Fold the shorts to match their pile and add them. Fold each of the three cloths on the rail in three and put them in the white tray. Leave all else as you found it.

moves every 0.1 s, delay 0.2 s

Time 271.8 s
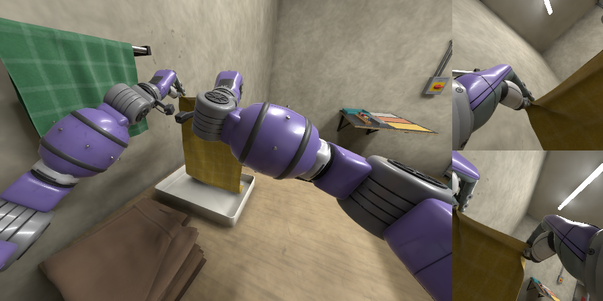C526 R504515372520545587510411544000t514545621i517555625m503552624r487549622e559539292 L462513391520545587490589456000t509456623i521455624m503446628r488453622e412555290 E507526

R494513489497499501500 L495513489497500501500
R495513489497500500500 L494512489497500500500
R495513488496500500500 L495513489496499500500
R495513488496499501500 L494513489496499501500
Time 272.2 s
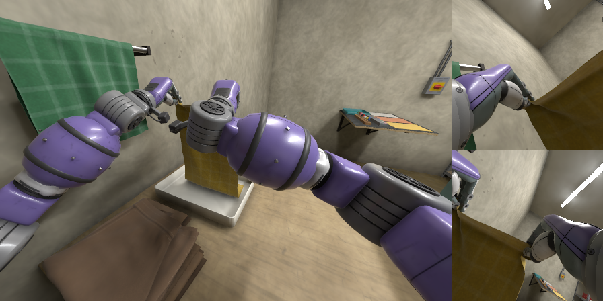C526 R502520367519549585511413548000t514545621i517555625m503552624r487549622e559542292 L460519386519549585489587452000t509456623i521455624m503446628r488453622e407557286 E507526

R495512489497499501500e499502500 L495512488497500501500
R495513489497500501500 L494513488497500501500
R494512488497500500500 L495513489497499501500
R494513488496499500500 L495513489496499501500
